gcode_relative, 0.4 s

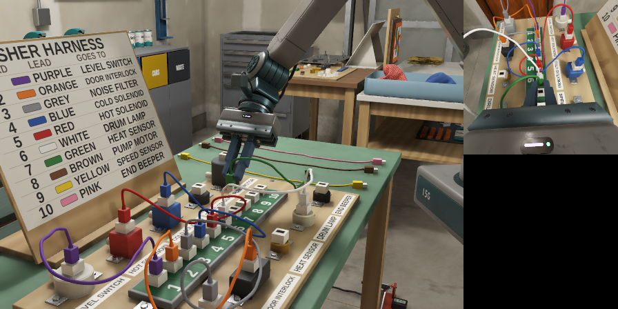R 591 14 109, 36 59 -72, 85 -52 0, 13. Base. Camera 672 871 417, -9 -95 -30, -100 9 0

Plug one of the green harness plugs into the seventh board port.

G91 G1 X-0.3 Y3.5 Z-15.5 A0.4 B0.0 C-0.4 S0.0
